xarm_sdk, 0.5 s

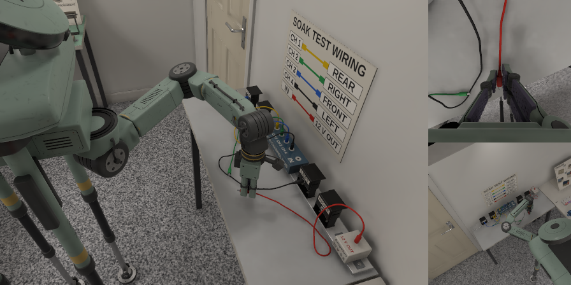R 621 -125 57, 0 0 -100, -50 -87 0, 10. Base. Camera 375 -657 756, 19 73 -66, 97 -26 -1
arm.set_servo_cartesian([621.4, -124.6, 57.0, -180.0, -0.2, -29.8])
arm.set_gripper_position(72)
base.move(0.0, 0.0, 0.0)

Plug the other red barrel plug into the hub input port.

arm.set_servo_cartesian([685.2, -95.5, 146.2, -171.3, -23.3, -21.0])
arm.set_gripper_position(0)
